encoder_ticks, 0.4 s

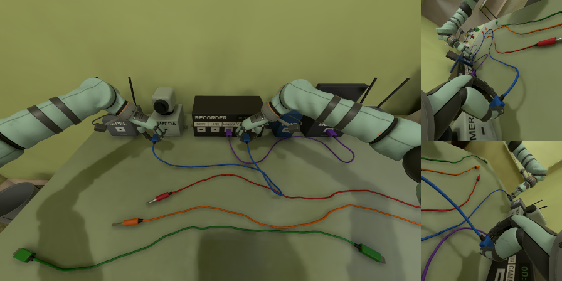R joints 85 60 -62 88 132 -74 -30, 573 -131 87, 13 0 -99, 0 100 0, 18, tips 13 24 105, 17 55 105, 3 54 105. L joints 80 68 -58 86 139 -80 -39, 574 209 87, 14 -1 -99, 0 100 0, 18, tips 14 -23 104, 18 -54 105, 3 -54 105. Torso joints 178. Base. Head 0 32. Camera 195 2 447, 72 0 -70, 0 -100 0
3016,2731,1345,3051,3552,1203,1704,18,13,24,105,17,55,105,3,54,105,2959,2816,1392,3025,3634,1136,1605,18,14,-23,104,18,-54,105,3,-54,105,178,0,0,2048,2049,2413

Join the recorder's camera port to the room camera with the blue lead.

3009,2711,1348,3011,3556,1193,1671,3,15,43,98,17,44,101,4,45,102,2962,2785,1389,2980,3636,1118,1581,4,14,-41,98,17,-44,101,4,-47,102,178,0,0,2048,2049,2413
